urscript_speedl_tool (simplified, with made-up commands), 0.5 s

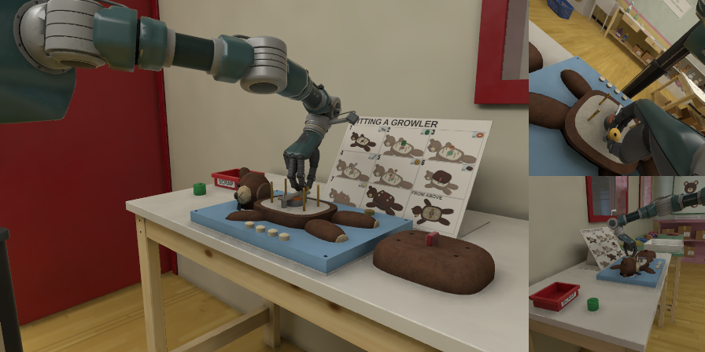R 100 235 1016, 0 100 -1, -70 -1 -71, 17, tips 15 31 124, 24 62 126, 6 64 126, -10 43 56, -22 42 51. Base. Camera 308, 0 20 98, 100 2 0

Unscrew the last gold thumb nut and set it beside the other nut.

speedl(in_tool([-0.001, 0.002, 0.001, -0.01, -0.01, 0.72]), a=5)
rq_move(180)
set_thumb([0.000, -0.022, 0.002])
set_index([0.000, 0.022, 0.002])
set_middle([0.000, 0.022, 0.002])
set_ring([0.000, -0.002, 0.003])
set_little([0.000, 0.000, 0.002])
set_base([0.000, 0.000, 0.000])
